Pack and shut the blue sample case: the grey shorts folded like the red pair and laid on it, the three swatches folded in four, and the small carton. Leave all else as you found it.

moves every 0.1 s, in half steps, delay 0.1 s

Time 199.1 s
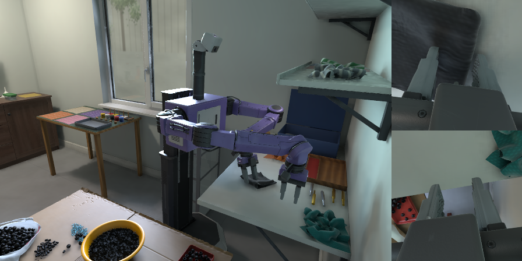C519 R593638440500600500586500449039e511580458 L575660510520595476411507455045e620591584

L509504504501500496481
L512502507502500493500
L512502507504500493490
L512500507504500493500
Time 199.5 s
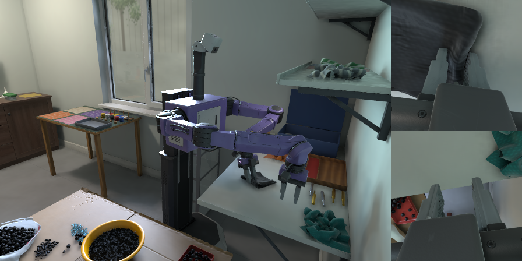C519 R593638440500600499586500449039e511580458 L576661511522595476411509455025e620592584

L512500507504500493492
L514500506504500493492
L512500507504500493495
L507500504503500495495
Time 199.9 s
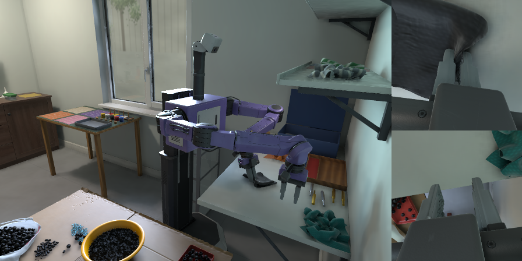C519 R593638440500600499586500449039e511580458 L578661512526594479412515455009e620590584

hold
hold
hold
hold
L522472506501500498500e507488519
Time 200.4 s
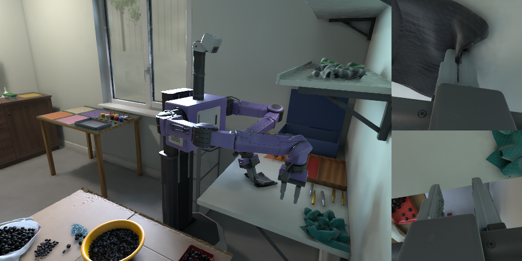C519 R593638440500600499586500449039e511580458 L579661513528594480412517456006e620589583

L543444513e515472537
Re498496501 L555428520501498496500e516462552
L551436525501496498500
L543442528501494498500
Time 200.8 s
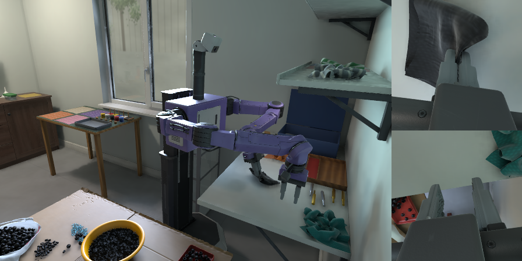C519 R593638440500600500586500449039e511579458 L586652515530593481413519455006e621586589

L543444528500492500500
L541444530500492500500
L544444531500492500500e505478557
L547446537502492499500e504482561
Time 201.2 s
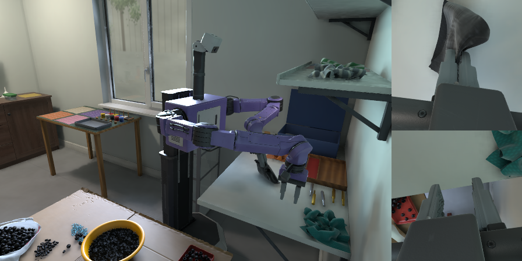C519 R593638440500600500586500449039e511579458 L594642520531593482415519452006e623580598

L553448541501490498500e501482564
L556450545499490498500e499486573
L556450547499490498500
L557452549499490498500
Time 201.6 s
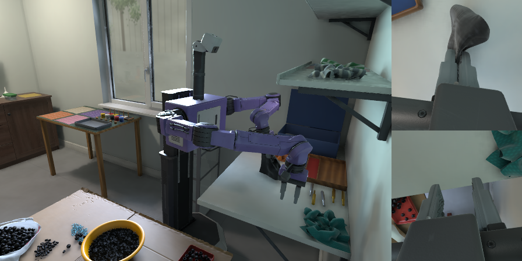C519 R593638440500600500586500449039e511579458 L602634527532593483417519448006e623576610

L557452549501490498500
L557452549501490498500
L559452548501490498500
L567458554501488496500e484508569
